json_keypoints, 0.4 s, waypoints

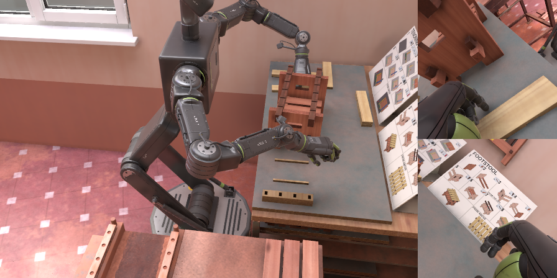R 519 -260 940, 33 10 -94, 90 27 34, 35, tips 15 22 124, 24 72 125, 7 72 125, -10 40 66, -22 39 59. L 428 362 819, 0 0 -100, -6 100 0, 37, tips 15 -11 125, 15 -82 126, 6 -44 74, -10 -40 66, -22 -39 60. Base. Camera 344 -1376 1972, -15 74 -65, 99 16 -4
{"right": {"points": [478.9, -271.8, 1052.6, 493.8, -267.8, 930.5, 543.2, -252.8, 949.3], "thumb": [14.7, 22.2, 124.0], "index": [23.9, 72.2, 125.5], "middle": [6.6, 71.9, 124.8], "ring": [-9.8, 39.9, 65.8], "little": [-21.7, 39.1, 59.3]}, "left": {"points": [427.5, 361.6, 938.9, 426.4, 390.3, 819.0, 429.7, 333.4, 818.8], "thumb": [14.9, -10.9, 124.5], "index": [15.2, -82.2, 125.6], "middle": [5.9, -43.7, 74.5], "ring": [-9.7, -40.2, 66.4], "little": [-21.5, -39.1, 59.9]}, "base": [0.0, 0.0, 0.000]}

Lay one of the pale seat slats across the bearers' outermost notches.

{"right": {"points": [478.8, -272.1, 1052.7, 493.7, -267.9, 930.6, 543.0, -253.0, 949.4], "thumb": [14.8, 22.3, 124.1], "index": [23.8, 72.7, 125.5], "ring": [-9.8, 39.9, 65.4], "little": [-21.3, 39.1, 58.7]}, "left": {"points": [427.7, 360.5, 934.1, 426.6, 389.2, 814.1, 429.9, 332.4, 814.0], "thumb": [14.9, -11.1, 124.5], "index": [15.2, -82.4, 125.6], "middle": [5.9, -43.8, 74.7], "ring": [-9.8, -39.9, 65.9], "little": [-21.4, -39.1, 60.0]}, "base": [-0.1, 0.0, 0.000]}
